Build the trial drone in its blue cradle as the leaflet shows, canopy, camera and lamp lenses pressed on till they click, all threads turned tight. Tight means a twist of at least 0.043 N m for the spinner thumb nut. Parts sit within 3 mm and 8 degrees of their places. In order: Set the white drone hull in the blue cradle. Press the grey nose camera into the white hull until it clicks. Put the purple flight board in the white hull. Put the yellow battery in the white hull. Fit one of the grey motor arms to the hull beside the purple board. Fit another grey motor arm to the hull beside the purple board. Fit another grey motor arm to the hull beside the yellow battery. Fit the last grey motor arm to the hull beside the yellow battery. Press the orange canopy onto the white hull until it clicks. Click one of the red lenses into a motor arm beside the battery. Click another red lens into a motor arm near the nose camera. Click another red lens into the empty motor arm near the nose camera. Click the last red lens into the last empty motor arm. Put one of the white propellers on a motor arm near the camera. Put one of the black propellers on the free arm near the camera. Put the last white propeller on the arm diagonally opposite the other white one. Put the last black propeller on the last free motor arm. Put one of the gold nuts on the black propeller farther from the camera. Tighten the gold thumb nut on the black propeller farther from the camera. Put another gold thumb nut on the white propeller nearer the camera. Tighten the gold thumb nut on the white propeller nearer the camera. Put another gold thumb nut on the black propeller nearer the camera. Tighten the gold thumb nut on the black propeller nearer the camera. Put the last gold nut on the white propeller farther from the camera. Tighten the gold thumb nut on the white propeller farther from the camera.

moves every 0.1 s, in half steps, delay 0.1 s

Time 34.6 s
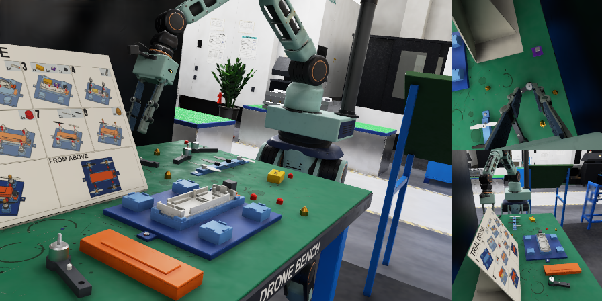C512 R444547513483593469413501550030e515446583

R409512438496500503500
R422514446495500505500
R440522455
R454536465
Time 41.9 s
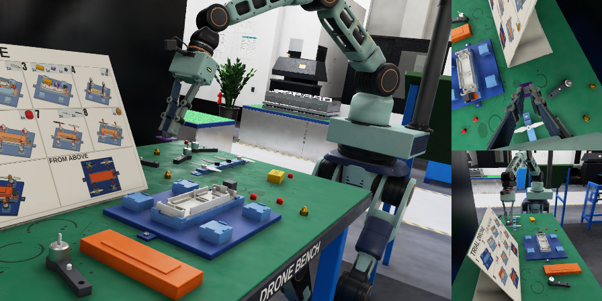C512 R477542492476592469420499560015e565446555

B500539490
B500540490
B499540489
B499540489
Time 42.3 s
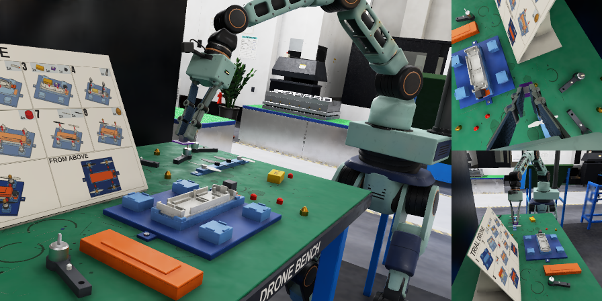C512 R487542486475592470422499563015e578446546

B499539489
B500539489
B500539490
B500537490
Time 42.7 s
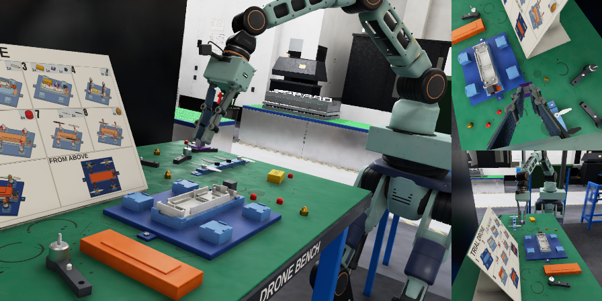C512 R497541481474592471425499566015e590446537

B499536490
B499536490
B499535491
B500534491
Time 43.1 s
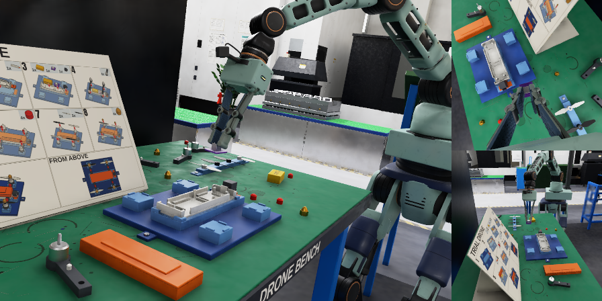C512 R507541475473592472427499568015e601446529

B500532491
B500531491
B499529492
B499528493
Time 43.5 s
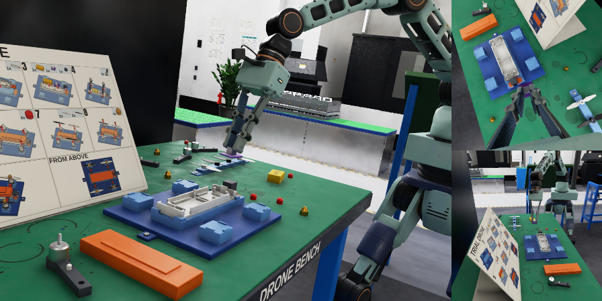C512 R514541470472592473428499570015e610446521

B499527493
B500524493
B500523494
B500521495
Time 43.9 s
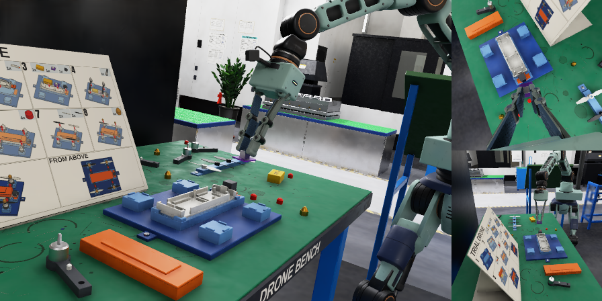C512 R521542465472592473430499571015e617446515

B499519495
B499517495
B500514496
B500512497
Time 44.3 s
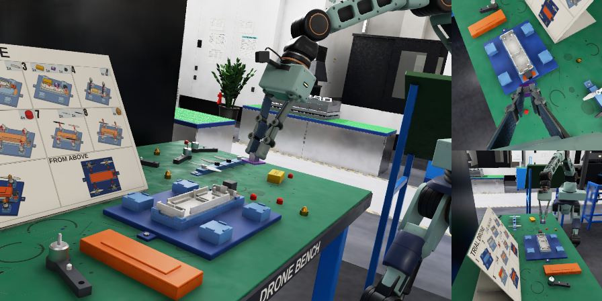C512 R525541462471592474431499572015e622446511

B500510497
B500509497
B500506498
B500504499
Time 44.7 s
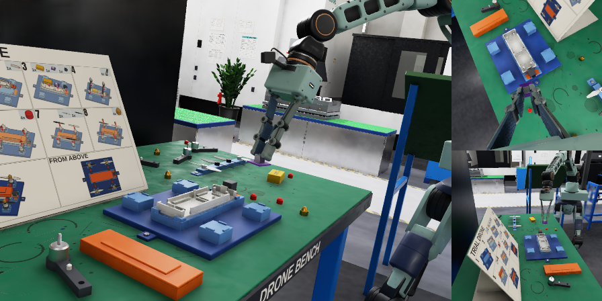C512 R527542460471592474432499573015e624446508

hold
B501502497
B505504492
B509508486
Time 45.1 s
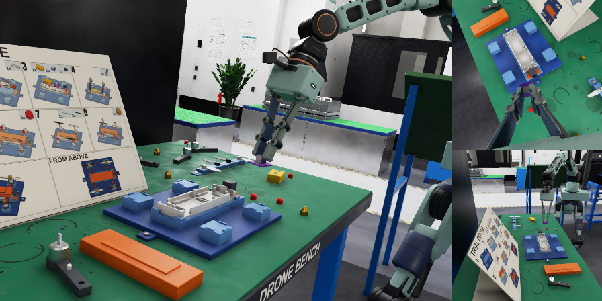C512 R527541461471592474432499574015e624446508

B513511480
B516514473
B520517467
B523520462
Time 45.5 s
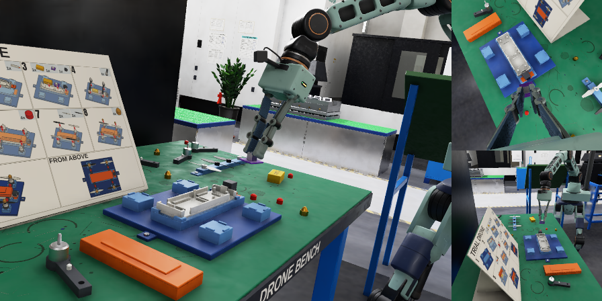C512 R521541465469592476437499578015e621446505

B527523457
B530525452
B532526448
B535528443
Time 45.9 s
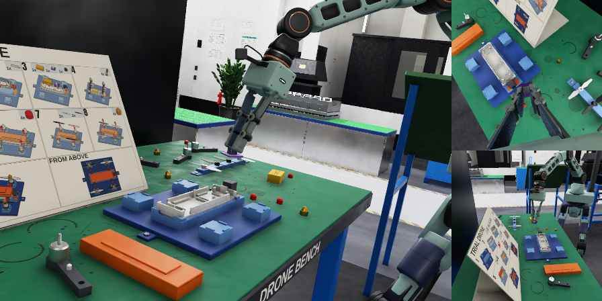C512 R511541474466592481449499586015e614446500

B538531440
B540533436
B541533435
B543533433
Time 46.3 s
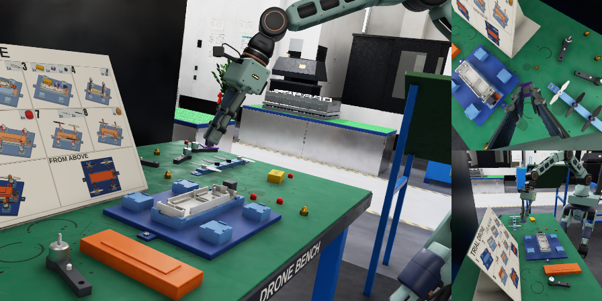C512 R498542490463592487466499594015e604446496

B544534431
B544535429
B544535429
B545536429
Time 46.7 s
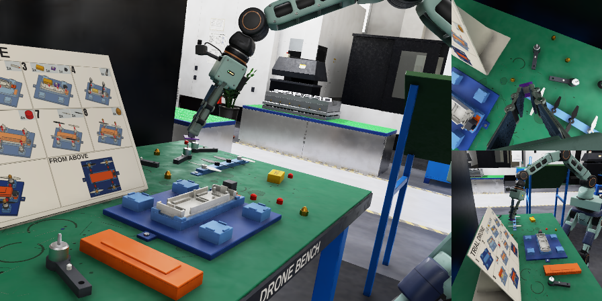C512 R487541510461592496487499599015e592446493

B545535430
B544534431
B542534432
B541533434
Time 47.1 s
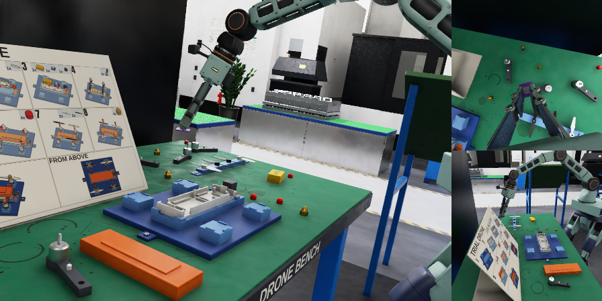C512 R481542532461592504509499600015e580446493

B540532436
B538530441
B535528444
B532526448
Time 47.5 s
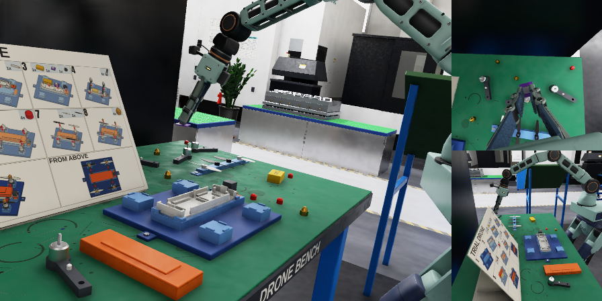C512 R480542553463592511528499596015e570446495

B529524453
B526522458
B523520462
B519517468
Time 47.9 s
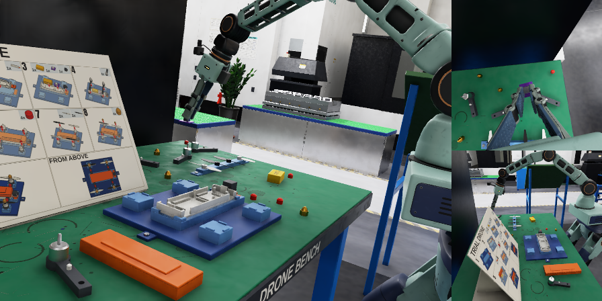C512 R482542568465592517541499591015e563446497

B516514474
B513511480
B509507486
B505504491
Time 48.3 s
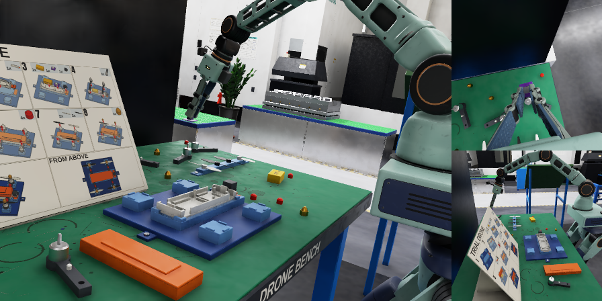C512 R483542575466592519548499588015e559446499

hold
hold
hold
hold
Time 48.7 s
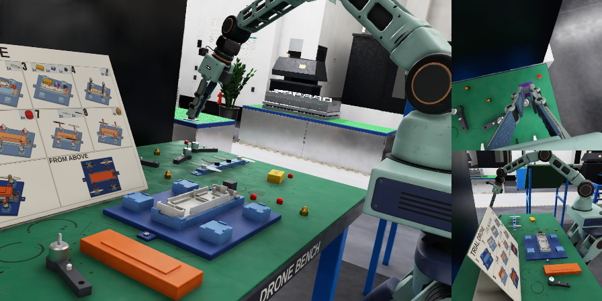C512 R484542576466592520549499587015e559446499

R502490486
R505482465
R509484434
R515496407
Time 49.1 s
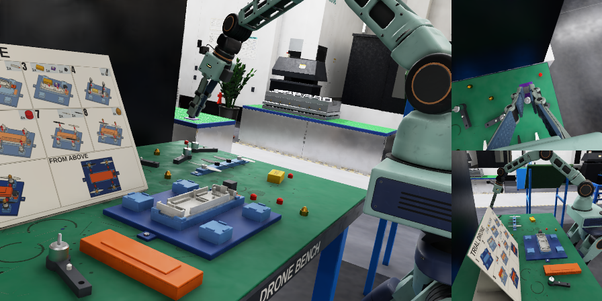C512 R485539571466592520549499587015e561439494

R517502391500502498500
R520506382
R519510378498502498500
R519510378
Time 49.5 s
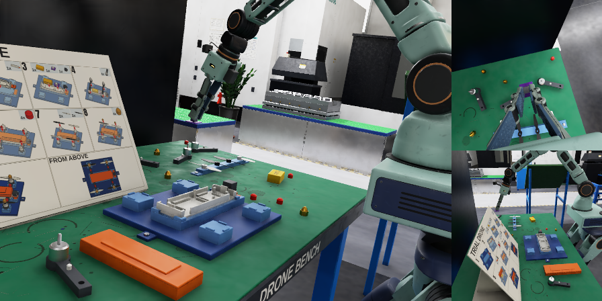C512 R488540546466592521550499587015e565426479

R519510378
R519510378498502498500
R521510378
R519510378
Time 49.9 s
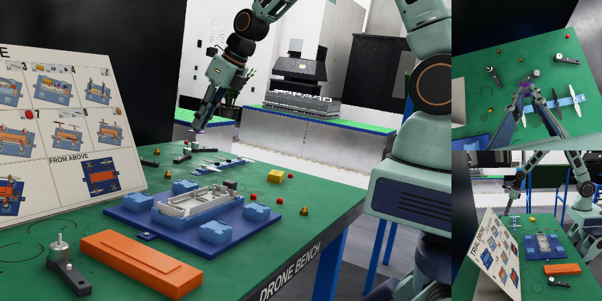C512 R492542519466592521551499586015e568418464

R520510380
R519510378500502498500
R520508380
R519508378498502500500
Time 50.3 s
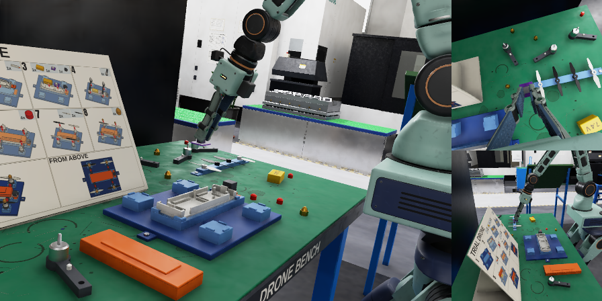C512 R497544492466592521552499585015e571414448

R519510378498502500500e520490445
R519510378e520492453
R520510380500502498500e518494455
R518508384
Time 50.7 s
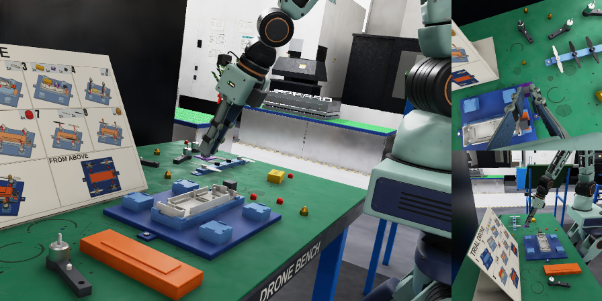C512 R501546466466592521553500585015e576412436

R516512395498502500500
R515516409
R512522430
R507524453
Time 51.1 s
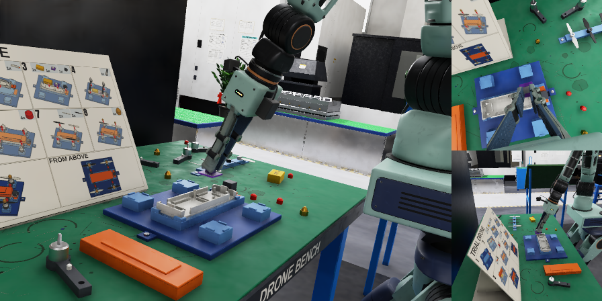C512 R504549444467592521554500584015e577413426

R505524475
R501520492
R502512500
R500504500
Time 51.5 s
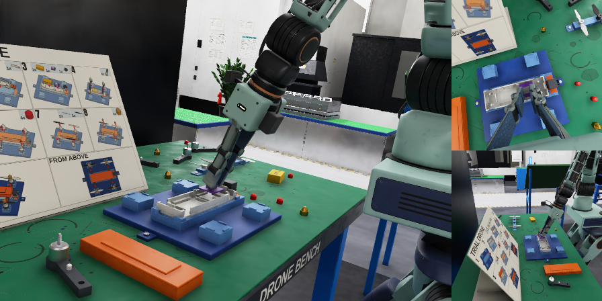C512 R505554439467592521554500584015e574415421

hold
R500500500
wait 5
R500502500
R500506502502502500500
